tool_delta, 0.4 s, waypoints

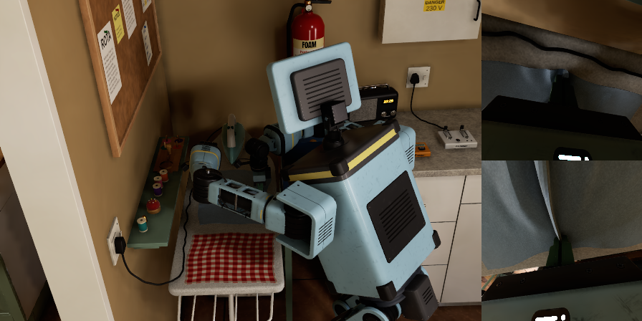R 10 1202 1696, 3 100 0, 2 0 100, 3. L -224 1201 1708, -18 98 1, 2 -1 100, 3. Base. Camera 2095, -3 52 85, 100 6 0

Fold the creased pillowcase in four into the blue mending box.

R498491469500499500502 L506489468501500500499 B500500500
